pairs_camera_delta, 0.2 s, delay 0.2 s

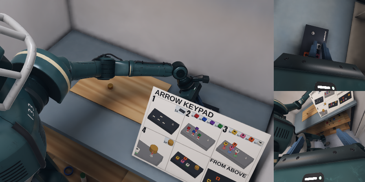R -127 352 587, 18 -22 96, 82 57 -3, 110. L 274 73 1305, 50 75 43, -46 65 -60, 17. Base. Camera 1852, 2 -68 -73

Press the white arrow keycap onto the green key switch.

R: position x=+1 y=+0 z=+0 rotation rx=+0.0 ry=+0.0 rz=+0.0 | L: position x=-2 y=+13 z=+14 rotation rx=+0.2 ry=-0.3 rz=+0.3 grip=-17 | base forward=+0 left=+0 turn_left=+0.0
